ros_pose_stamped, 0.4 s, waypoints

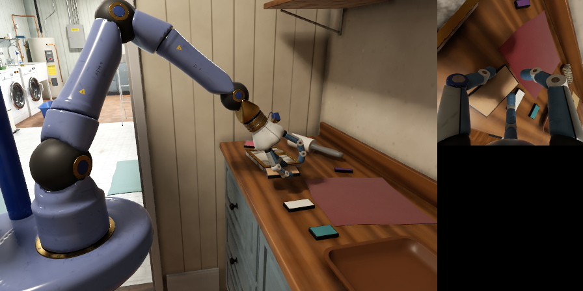R 616 -43 72, 56 -30 -78, -8 -95 31, 52, tips 0 -37 146, 25 14 144, -30 20 146. Base. Camera 102 -636 409, 41 84 -34, 90 -44 -2
pose: {position: {x: 0.6163, y: -0.0430, z: 0.0715}, orientation: {x: 0.942, y: 0.009, z: 0.294, w: 0.161}}
gripper: {position: 0.0518}
thumb: {thumb_x: 0.0000, thumb_y: -0.0368, thumb_z: 0.1461}
index: {index_x: 0.0249, index_y: 0.0144, index_z: 0.1443}
middle: {middle_x: -0.0300, middle_y: 0.0201, middle_z: 0.1462}
base: {forward: 0.0000, left: 0.0000, turn_left: 0.000}

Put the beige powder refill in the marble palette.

pose: {position: {x: 0.6349, y: 0.0220, z: 0.0962}, orientation: {x: 0.912, y: 0.236, z: 0.326, w: 0.083}}
gripper: {position: 0.0372}
thumb: {thumb_x: 0.0000, thumb_y: -0.0305, thumb_z: 0.1448}
index: {index_x: 0.0252, index_y: 0.0149, index_z: 0.1444}
middle: {middle_x: -0.0239, middle_y: 0.0114, middle_z: 0.1442}
base: {forward: 0.0000, left: -0.0001, turn_left: 0.000}
